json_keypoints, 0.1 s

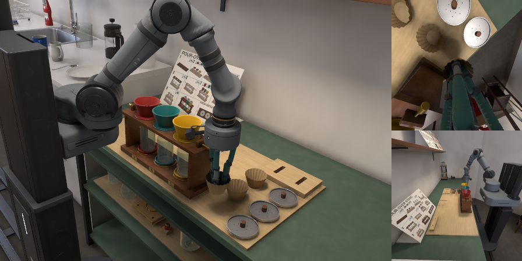R 291 -377 892, 0 0 -100, -8 -100 0, 24. Base. Camera -359 -934 1500, 62 63 -46, 73 -68 5
{"arm": {"points": [290.8, -377.2, 1011.8, 292.8, -355.5, 891.7, 289.3, -399.2, 891.8]}, "base": [0.0, 0.0, 0.000]}

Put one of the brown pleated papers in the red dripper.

{"arm": {"points": [292.4, -378.1, 1066.8, 293.6, -355.9, 946.8, 290.2, -399.8, 946.7]}, "base": [0.0, 0.2, 0.000]}
